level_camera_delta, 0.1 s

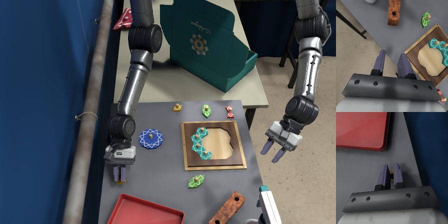R -164 961 561, -4 74 -67, -100 0 6, 12. L 334 874 590, -47 77 -44, -69 0 73, 32. Base. Camera 997, 0 75 66, 100 0 0

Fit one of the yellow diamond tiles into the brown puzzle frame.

R502480501500498500489 L500500500 B500500500
